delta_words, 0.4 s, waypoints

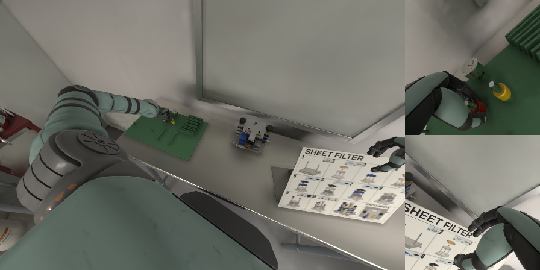R 469 337 161, 1 100 0, 53 0 85, 43, tips 12 12 104, 18 67 105, 3 67 106. L -229 635 592, 0 100 0, -23 0 -97, 16, tips 13 -23 104, 18 -51 105, 3 -51 105. Base. Head 33 54. Camera 673, 0 81 59, 100 0 0

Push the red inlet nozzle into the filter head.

R right 0 open 1t500500500m500501500 L right 0 close 16t500491498i499506498m500503499 E500500
